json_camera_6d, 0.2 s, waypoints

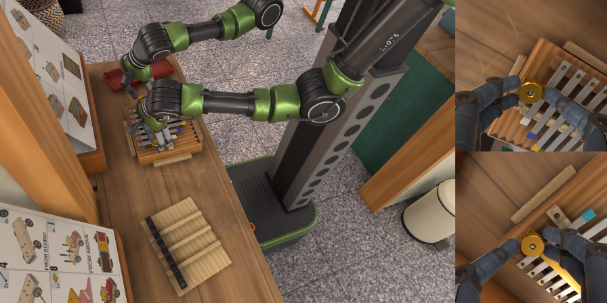R -279 -177 982, -10 58 81, 96 26 -6, 26, tips 0 -22 145, 12 22 147, -12 21 147. L -210 -31 886, -11 59 80, -71 -61 35, 27, tips 0 23 145, 12 -20 147, -12 -21 146. Base. Camera 808, 12 -58 -81
{"right": {"position": [-0.279, -0.177, 0.982], "rotation": [0.247, -0.770, 0.588, 0.963, 0.261, -0.063], "gripper": 0.026, "thumb": [0.000, -0.022, 0.145], "index": [0.012, 0.022, 0.147], "middle": [-0.012, 0.021, 0.147]}, "left": {"position": [-0.210, -0.031, 0.886], "rotation": [-0.693, 0.535, -0.483, -0.713, -0.609, 0.348], "gripper": 0.027, "thumb": [0.000, 0.023, 0.145], "index": [0.012, -0.020, 0.147], "middle": [-0.012, -0.021, 0.146]}, "base": [0.000, 0.000, 0.000]}

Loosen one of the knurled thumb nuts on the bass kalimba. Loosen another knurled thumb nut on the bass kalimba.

{"right": {"position": [-0.280, -0.177, 0.981], "rotation": [0.705, -0.527, 0.474, 0.700, 0.623, -0.348], "gripper": 0.035, "thumb": [0.000, -0.027, 0.145], "index": [0.012, 0.026, 0.147], "middle": [-0.012, 0.025, 0.147]}, "left": {"position": [-0.210, -0.031, 0.886], "rotation": [-0.961, 0.141, -0.240, -0.253, -0.801, 0.542], "gripper": 0.035, "thumb": [0.000, 0.027, 0.145], "index": [0.012, -0.026, 0.147], "middle": [-0.012, -0.025, 0.146]}, "base": [0.000, 0.000, 0.000]}
